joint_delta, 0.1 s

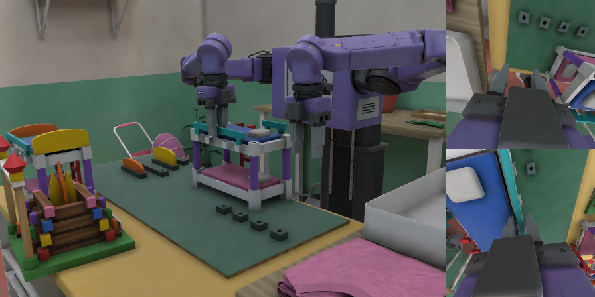R joints 91 16 101 87 -45 -126 25, 490 6 204, 0 0 -100, 100 2 0, 23. L joints 130 66 56 117 -42 -105 80, 439 280 191, 0 0 -100, 2 -100 0, 50. Torso joints 681. Base. Camera 1152 918 440, -58 -78 -25, -80 60 -3

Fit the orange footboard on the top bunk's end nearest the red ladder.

R525499498492529490504500 L500501500501499500500500 B500500500
